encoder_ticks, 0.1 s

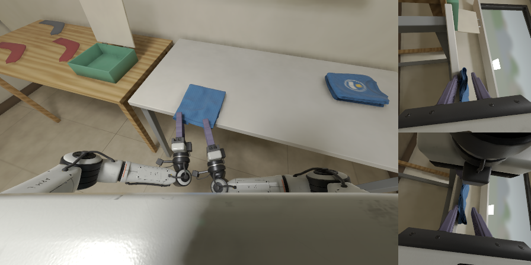R joints 32 23 -100 90 -74 -80 22, 481 -30 789, 97 19 16, -18 6 98, 41. L joints 42 18 -109 84 -57 -97 34, 517 84 789, 98 7 17, -18 6 98, 41. Torso joints 313. Base. Head 0 58. Camera 139 0 1268, 53 0 -85, 0 -100 0
2413,2309,914,3073,1206,1133,2294,41,2523,2251,810,3005,1396,939,2430,41,313,0,0,2048,2048,2707

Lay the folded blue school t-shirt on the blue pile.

2418,2324,927,3114,1243,1150,2276,34,2535,2265,820,3046,1426,954,2392,34,313,0,0,2048,2048,2707
